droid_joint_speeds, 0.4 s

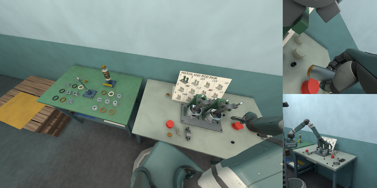R joints 19 43 105 -21 -14, 668 -207 154, 22 -23 -95, 96 -13 25, 28, tips 15 25 124, 21 69 125, 4 67 125. Torso joints 701. Base. Head 40 55. Camera -4 219 842, 44 37 -82, 64 -77 0

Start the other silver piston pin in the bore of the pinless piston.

[-0.10, -0.44, 0.74, -0.04, 1.28, 0.86, -0.004, 0.002, 0.001, 0.000, 0.000, 0.000, 0.000, 0.000, 0.000, 0.000, 0.000, 0.000, 0.000, 0.00, 0.00]
